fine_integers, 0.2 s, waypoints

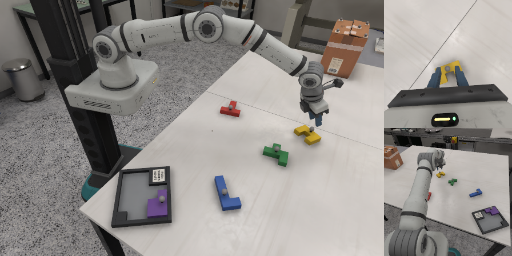R 877 38 89, 37 18 -91, 44 -90 0, 34. Base. Camera 610 -804 686, -20 73 -66, 96 27 1
87698,3782,8926,-29043,-6692,-6204,3353,0,0,0

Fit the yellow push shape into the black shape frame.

87974,4046,8653,-29002,-6724,-6354,3353,2,0,1
